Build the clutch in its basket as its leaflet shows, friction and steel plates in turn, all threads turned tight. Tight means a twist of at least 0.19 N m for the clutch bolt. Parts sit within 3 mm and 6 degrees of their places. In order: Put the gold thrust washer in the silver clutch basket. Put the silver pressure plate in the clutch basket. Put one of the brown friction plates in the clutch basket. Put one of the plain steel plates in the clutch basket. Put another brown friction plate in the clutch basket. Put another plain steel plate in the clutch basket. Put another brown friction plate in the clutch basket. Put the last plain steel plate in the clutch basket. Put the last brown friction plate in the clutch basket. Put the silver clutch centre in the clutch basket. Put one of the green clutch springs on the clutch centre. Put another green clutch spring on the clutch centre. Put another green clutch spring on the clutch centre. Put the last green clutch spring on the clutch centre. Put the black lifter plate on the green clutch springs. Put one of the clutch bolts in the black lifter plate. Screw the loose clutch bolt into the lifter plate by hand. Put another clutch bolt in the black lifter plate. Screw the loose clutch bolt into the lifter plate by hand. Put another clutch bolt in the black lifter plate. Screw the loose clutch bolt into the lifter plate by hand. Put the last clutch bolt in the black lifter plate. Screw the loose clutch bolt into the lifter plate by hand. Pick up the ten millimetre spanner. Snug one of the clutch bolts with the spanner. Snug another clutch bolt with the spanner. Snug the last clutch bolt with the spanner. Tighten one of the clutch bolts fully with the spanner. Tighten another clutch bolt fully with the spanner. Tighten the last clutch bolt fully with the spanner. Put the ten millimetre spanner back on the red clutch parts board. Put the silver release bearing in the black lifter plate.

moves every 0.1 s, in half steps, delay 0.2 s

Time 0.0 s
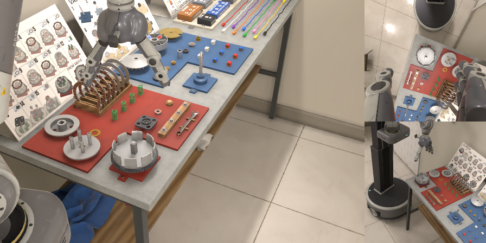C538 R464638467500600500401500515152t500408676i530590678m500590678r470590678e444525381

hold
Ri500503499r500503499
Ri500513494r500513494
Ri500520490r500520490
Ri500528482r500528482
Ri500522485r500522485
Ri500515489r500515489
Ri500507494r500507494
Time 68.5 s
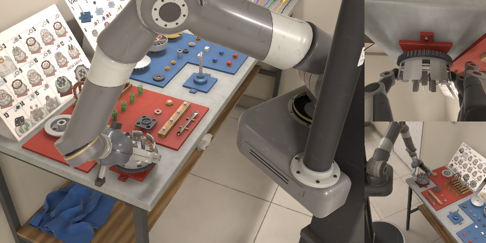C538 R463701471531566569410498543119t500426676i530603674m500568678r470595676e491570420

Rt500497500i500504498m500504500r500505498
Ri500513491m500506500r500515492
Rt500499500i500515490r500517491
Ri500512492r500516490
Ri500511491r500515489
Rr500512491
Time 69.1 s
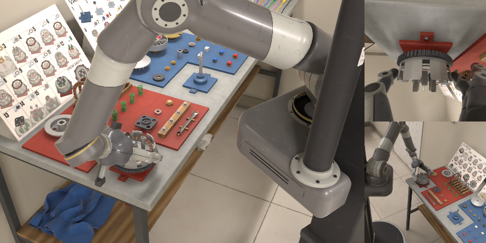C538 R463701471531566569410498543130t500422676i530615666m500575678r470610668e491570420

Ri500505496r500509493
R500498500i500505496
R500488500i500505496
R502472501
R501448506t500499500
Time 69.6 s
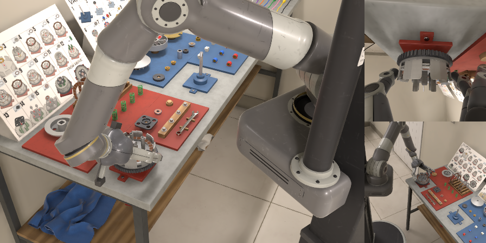C538 R463700471531566569410498543130t500422676i530622659m500576678r470624657e491570420

R499430512496500502500t500501500m500499500
R495430531491500506500t500499500
R492442556485498511500t500501500
R488462580477496515500
R485476597472496519500
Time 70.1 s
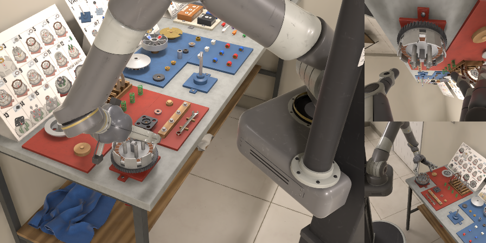C538 R462685476528570566409497542129t500422676i530625657m500575678r470625657e498557424

R484484606471496524500t500504501i500498502m500494501r500499501
R482486608470496525500t500501500i500500499m500498500r500500499
R484488606468496524500t500503501i500499501m500495501r500499500e541476591
R482488608468494524500t500500499i500500499m500501499r500501499e537486583
R482490608470494525500t500502500i500501499m500495500r500502498e536496584
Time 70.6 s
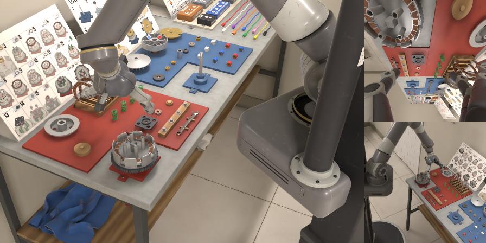C538 R456679503510589545409491540124t500425676i530623658m500572679r470623659e509544448

R482490608470496525500t500501499i500503497m500501499r500505496e537504593
R482490608470496525500i500505496r500505496e537514600
R484490606471494526500m500502500e537524603
R484492606471494526500r500502498e535536603
R481492609469494527500t500501500i500501499r500501499e533552609
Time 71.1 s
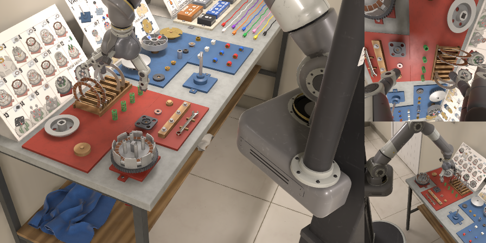C538 R451677532489598518410483540121t500426676i530623659m500571678r470623658e518544472

R481494609468494528500m500499500e537568614
R482496608470496528500e539584614
R483504593474496526500t500504501i500498501m500495501r500499501e533592599
R483516572478496521500t500501500i500499500m500499500r500500499
R484532547484498516500r500500499
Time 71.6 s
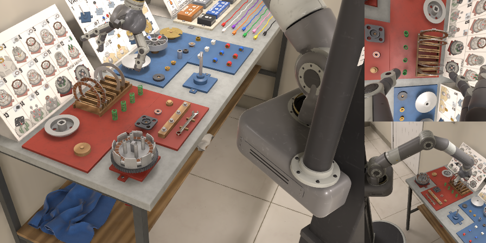C538 R445674561467594490413473541120t500427676i530625657m500571678r470625657e527560501

R486546527490500510500t500499500i500502499r500501499
R486554510495500507500i500501500
R487560501m500501500
R490552497i500499501
R492538497
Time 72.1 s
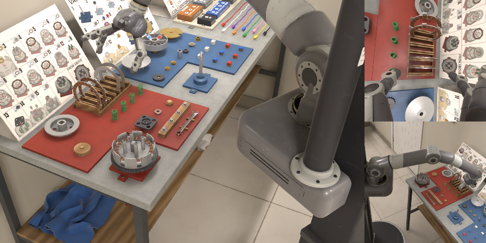C538 R441685570458588479415470542119t500427676i530626656m500570678r470625656e528582515

R497520498
hold
hold
R497506498
R493514495
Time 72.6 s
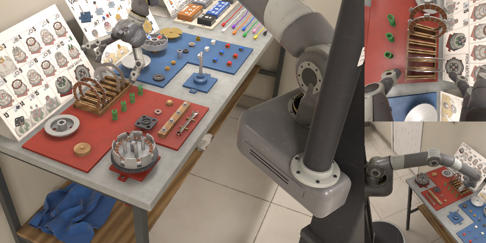C538 R440692570458588479415469543120t500427676i530625657m500570678r470625656e526587516

R489522495503500500500
R489522495504500498500t500505500m500497500
R490520493504500498500m500496500
R493516495t500505500m500496500
R497510498m500496500
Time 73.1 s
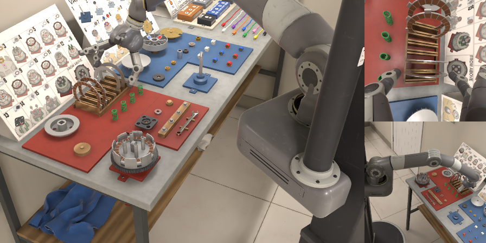C538 R438697568459589481415469542117t500429676i530625657m500569678r470625656e524589516

Rt500502500m500496500
Rt500502500m500495500
Rt500503500m500495500
Rt500503500m500495500
Rt500501500m500496500r500499501
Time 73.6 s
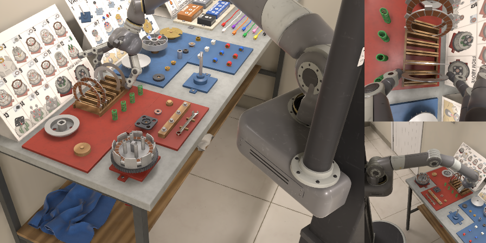C538 R437699568459589482415469542107t500433676i530625657m500564678r470625656e523590516

R500498500t500506501i500497503m500489501r500495505
R500488500t500511501i500493506m500482500r500493506
R500474500t500513501i500491508m500481500r500493506
R501448498t500515500i500492506m500481499r500492506
R501426498i500492506m500481499r500492506
R503416492502500497500i500493505r500492506
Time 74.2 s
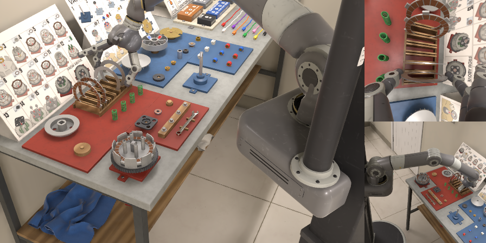C538 R437695568459589482415469542103t500433676i530618663m500560678r470618662e524589515

R506420482503500495500t500514499i500497502m500485498r500492505
R508436464506502492500t500511499r500492505
R511460461507502490500t500495500i500518486m500500493r500515488
R505482476t500499500m500505493
Rt500504493m500505493
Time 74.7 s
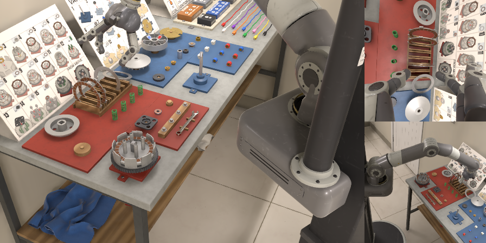C538 R438675562462591486414471542058t500453675i530606672m500535676r470607671e526571508

Rt500505496m500500493
R500500500500500500500t500506493m500497492
Rt500505492m500496492
Rm500496495
Rt500504493m500495498
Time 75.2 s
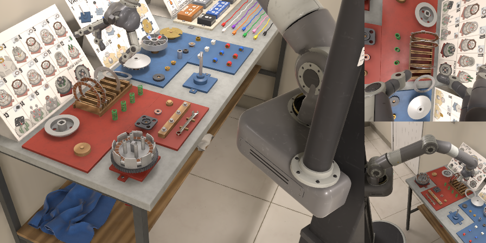C538 R439674561463592487414471542057t500456670i530624657m500536663r470624657e526567506

Rt500502495m500495500
Rt500502495m500495500
Rt500502496m500495500
Rt500503498m500495500
Rt500504500m500495500
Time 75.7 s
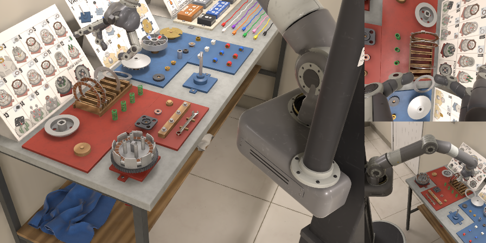C538 R439674561463592487414471542043t500463659i530625657m500529660r470625657e526567505

Rm500495500
Rt500503500m500495500
Rt500507500m500495500
Rm500495500
Rt500506500m500495500
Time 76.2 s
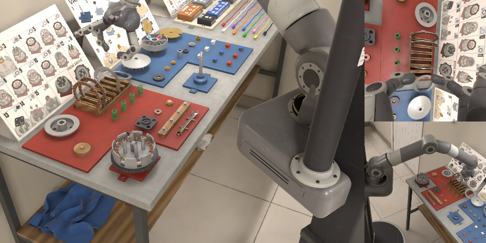C538 R439674561463592487414471542032t500467658i530625657m500522660r470625657e526567505

Rt500505500m500495500
Rt500504500m500495500
Rt500505500m500495500
Rt500505500m500495500
Rt500505499m500495500
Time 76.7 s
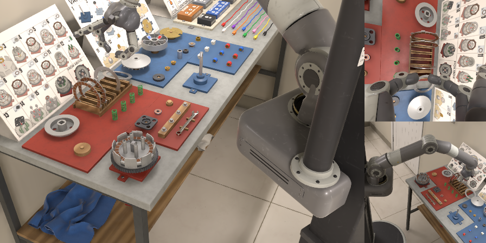C538 R439674561463592487414471542017t500474658i530625657m500515660r470625657e526567505

Rt500505499m500495500
Rt500505499m500495500
Rt500505500
Rt500505500
Rt500505500 B506500500
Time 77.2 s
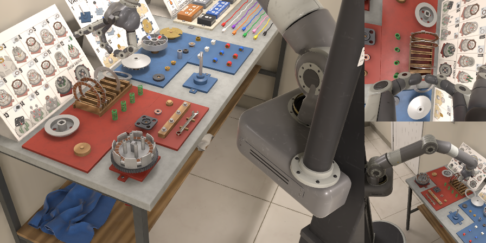C538 R439674561463592487414471542003t500481658i530625657m500508660r470625657e526567505

Rt500505500 B519500500
Rt500505500 B530500500
Rt500505500 B531500499
Rt500501499m500498499r500499500 B520500499
R503494495t500501498i500497503m500496497r500495504
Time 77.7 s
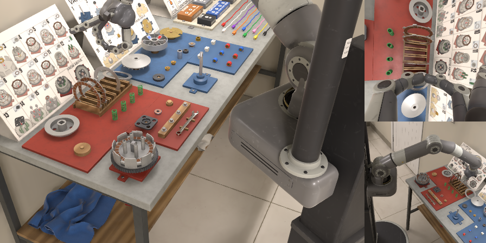C538 R433674568463592487414471542000t500487659i530625657m500507661r470625657e521567511

Rt500501498i500495504r500493506
Ri500494505m500496498r500495504
Ri500495504r500494505
Ri500494505r500493505
hold
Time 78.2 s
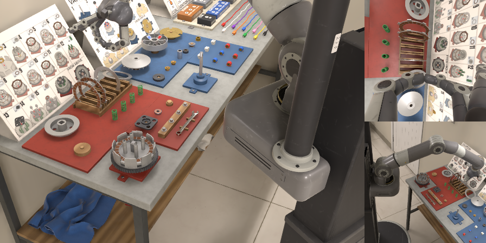C538 R432674571463592487414471542000t500487658i530619662m500507660r470618662e519567516

Rr500495503
Ri500500499m500497498r500497502
Rt500501499i500502499
Ri500500499m500498498
R500492500i500496502m500498499
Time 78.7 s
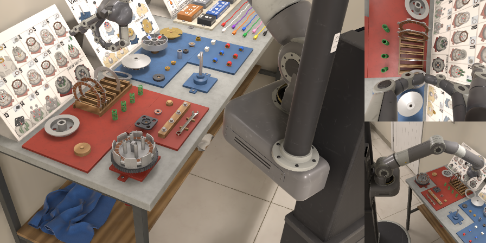C538 R432674571463592487414471542000t500487658i530614666m500507660r470611667e519567516

R500482500i500496503
R502472501497508498500i500497502m500498499
R506468502491522496500
R509482504483540490500
R513504506474560484500t500501499
